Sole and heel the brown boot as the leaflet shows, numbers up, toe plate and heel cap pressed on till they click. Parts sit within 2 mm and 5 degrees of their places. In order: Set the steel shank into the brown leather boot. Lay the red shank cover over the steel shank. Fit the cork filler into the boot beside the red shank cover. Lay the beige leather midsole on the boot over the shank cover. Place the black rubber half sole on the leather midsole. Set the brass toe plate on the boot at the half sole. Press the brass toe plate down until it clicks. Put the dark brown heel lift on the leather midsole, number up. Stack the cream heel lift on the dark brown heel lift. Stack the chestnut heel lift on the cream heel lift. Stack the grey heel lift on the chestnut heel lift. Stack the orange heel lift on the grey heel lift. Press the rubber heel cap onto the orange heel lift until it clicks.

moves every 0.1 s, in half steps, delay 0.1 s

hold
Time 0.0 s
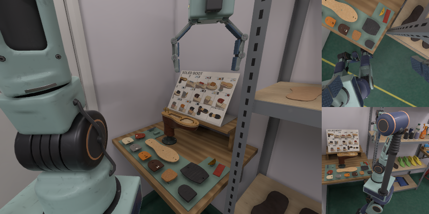C519 R528510349499600500599501490138e462445292

hold
Re509502488
Re517504480
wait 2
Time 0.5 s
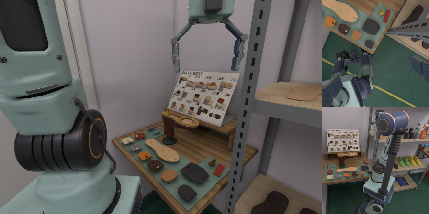C519 R528510349499600500600501490138e465446289

hold
B501501500
B504506500
B509514500
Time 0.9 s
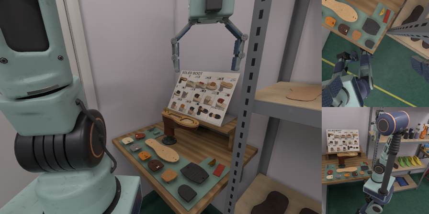C519 R528510349499600500599501490138e464446290

B514522500
B517527500
B519529499
B519528499
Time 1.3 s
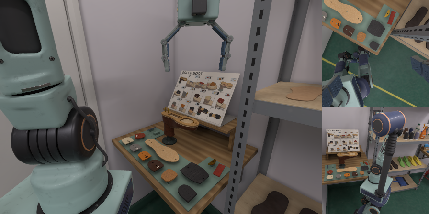C519 R520510355499600500599501490138e457446296

B516525500
B512518500
B506510500
hold
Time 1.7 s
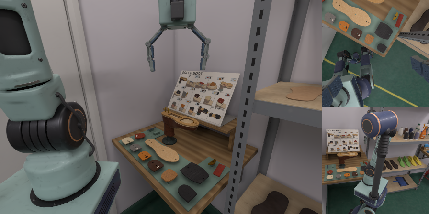C519 R509510364499600499599501490138e446446305

hold
hold
hold
hold
